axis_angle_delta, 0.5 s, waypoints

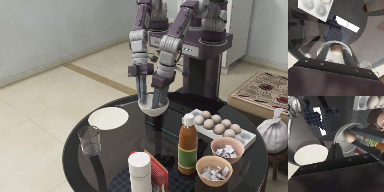R 582 162 634, 36 35 -87, -12 94 33, 5. L 573 248 631, 10 -17 -98, 98 18 7, 54. Camera 1323 901 1239, -62 -61 -49, -68 73 -5

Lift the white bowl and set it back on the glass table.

right position: -0.1 0.0 0.1; rotation: 0.98 -0.08 -0.16 0.3; gripper: 0.0
left position: -1.9 0.6 7.3; rotation: 0.47 -0.67 0.57 0.5
